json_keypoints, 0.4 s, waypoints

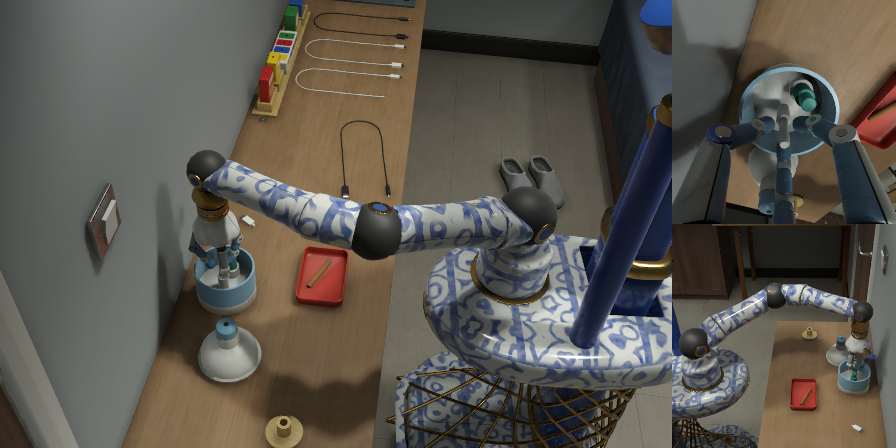R 647 17 104, -1 0 -100, -99 16 1, 25, tips 0 -21 146, 18 10 146, -18 10 146. Base. Camera 406 1025 1257, 1 -70 -71, -100 -4 2
{"arm": {"points": [648.5, 16.9, 224.2, 669.0, 13.7, 103.9, 624.5, 20.9, 104.5], "thumb": [0.0, -20.8, 146.5], "index": [17.7, 9.9, 146.5], "middle": [-17.9, 10.0, 146.1]}, "base": [0.0, 0.0, 0.000]}

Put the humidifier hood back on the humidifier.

{"arm": {"points": [643.2, 26.7, 276.4, 672.6, 23.9, 156.7, 615.9, 31.5, 156.2], "thumb": [0.0, -27.7, 146.5], "index": [23.9, 14.0, 146.4], "middle": [-24.2, 13.8, 146.0]}, "base": [0.0, 0.1, 0.000]}
